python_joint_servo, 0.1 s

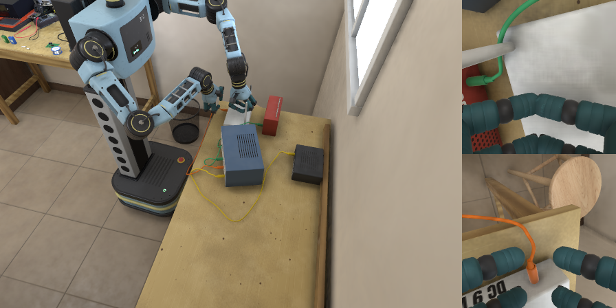R joints 46 24 -67 107 -128 75 163, 421 43 60, 15 42 -90, 2 90 43, 20, tips 19 -18 109, 19 18 109, -19 18 109, -19 -18 109. L joints 89 13 -108 75 84 -65 58, 552 25 68, 20 -3 -98, -97 11 -20, 0, tips 19 3 107, 19 -6 109, -19 -5 107, -19 4 106. Torso joints 703. Base. Camera 777 -933 946, -18 62 -77, 95 30 2
right.servo_j([0.798, 0.426, -1.176, 1.864, -2.235, 1.304, 2.846])
right.gripper.move(0.020)
right.move_thumb(0.019, -0.018, 0.109)
right.move_index(0.019, 0.018, 0.109)
right.move_middle(-0.019, 0.018, 0.109)
right.move_ring(-0.019, -0.018, 0.109)
left.servo_j([1.553, 0.230, -1.890, 1.309, 1.463, -1.135, 1.019])
left.gripper.move(0.000)
left.move_thumb(0.019, 0.003, 0.107)
left.move_index(0.019, -0.006, 0.109)
left.move_middle(-0.019, -0.005, 0.107)
left.move_ring(-0.019, 0.004, 0.106)
torso.move(0.703)
base.move(0.000, 0.000, 0.000)

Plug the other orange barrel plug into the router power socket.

right.servo_j([0.805, 0.428, -1.170, 1.870, -2.223, 1.316, 2.847])
right.move_ring(-0.019, -0.018, 0.110)
left.servo_j([1.557, 0.231, -1.886, 1.310, 1.468, -1.143, 1.016])
left.move_thumb(0.019, -0.007, 0.099)
left.move_index(0.019, 0.013, 0.091)
left.move_middle(-0.019, 0.010, 0.094)
left.move_ring(-0.019, -0.010, 0.094)
